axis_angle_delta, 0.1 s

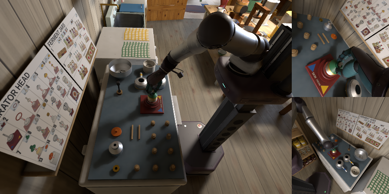R 485 -8 140, 6 3 -100, 87 48 7, 20, tips 14 28 124, 23 64 125, 6 63 125, -11 43 56, -22 42 51. Base. Camera 562 585 801, -4 -64 -77, -100 1 4

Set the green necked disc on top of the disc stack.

position: 0.0 0.1 -0.5; rotation: 0.48 -0.86 0.17 0.1; gripper: 0.5; thumb: 0.0 1.1 -0.3; index: -0.1 -0.5 -0.1; middle: 0.0 -0.6 -0.2; ring: 0.0 0.0 0.0; little: 0.1 0.0 0.0
base: 0.0 0.0 0.0
